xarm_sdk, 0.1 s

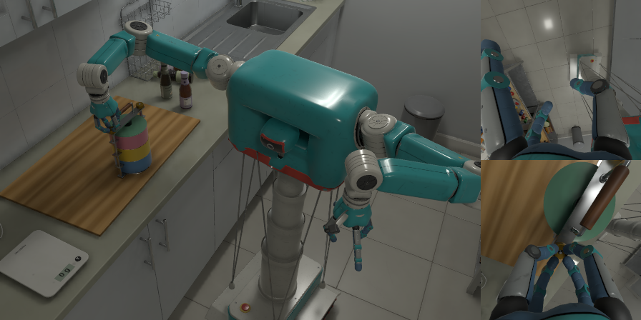R 355 -488 237, -16 -4 -99, 6 100 -5, 14, tips 0 -14 124, 14 0 123, 0 13 123, -14 0 123. L 363 345 299, 0 0 -100, 67 -74 0, 43, tips 0 28 123, 96 0 109, 0 -28 123, -96 0 108. Base. Camera 1108 555 1167, -62 -43 -66, -59 81 2
right.set_servo_cartesian([355.3, -488.1, 237.4, -176.9, -9.3, 176.2])
right.set_gripper_position(96)
right.move_thumb(0.0, -14.4, 124.0)
right.move_index(13.9, 0.0, 123.2)
right.move_middle(0.0, 13.2, 122.5)
right.move_ring(-14.0, 0.0, 122.7)
left.set_servo_cartesian([362.8, 345.5, 299.4, -180.0, 0.3, 41.9])
left.set_gripper_position(288)
left.move_thumb(0.0, 27.9, 123.3)
left.move_index(96.0, 0.0, 108.5)
left.move_middle(0.0, -28.1, 123.3)
left.move_ring(-96.0, 0.0, 108.4)
base.move(0.0, 0.0, 0.0)

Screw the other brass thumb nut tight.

right.set_servo_cartesian([353.6, -490.1, 232.2, -173.9, -8.1, 157.5])
right.set_gripper_position(116)
right.move_thumb(0.0, -15.5, 124.5)
right.move_index(14.3, 0.0, 123.0)
right.move_middle(0.0, 15.1, 123.5)
right.move_ring(-15.8, 0.0, 123.7)
left.set_servo_cartesian([362.9, 344.5, 299.7, -179.9, 0.3, 41.9])
left.set_gripper_position(290)
left.move_thumb(0.0, 27.9, 122.9)
left.move_index(95.7, 0.0, 109.2)
left.move_middle(0.0, -28.6, 123.1)
left.move_ring(-95.8, 0.0, 108.6)
base.move(0.2, 0.0, 0.0)
